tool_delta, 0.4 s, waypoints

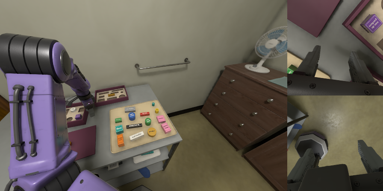R 605 292 127, 0 100 0, 92 0 -40, 94. L -358 498 420, -8 99 -7, -69 -1 73, 60. Base. Camera 596, 0 64 76, 100 0 0

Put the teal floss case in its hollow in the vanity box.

R500500500 L425333502494510541501 B500500500
